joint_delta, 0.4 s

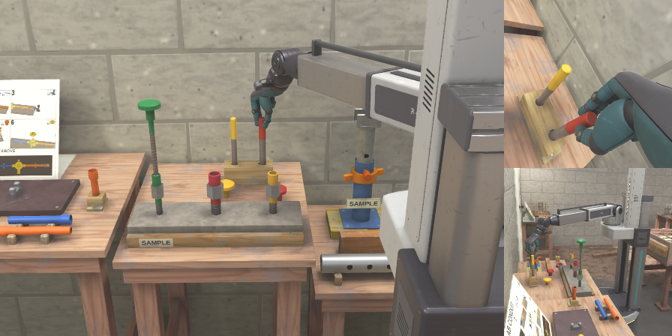R joints -29 87 251 1 -51 -3, 771 427 952, -1 -1 -100, 85 53 -1, 13, tips 15 32 122, 24 60 122, 7 61 122, -8 28 65, -17 31 57. Torso joints 695. Base. Camera -830 449 1566, 90 1 -43, 0 -100 -2

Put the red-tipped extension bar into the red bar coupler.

R507517501540480437487t502518493i498490497m499492497r500500498l501500501 B500500500
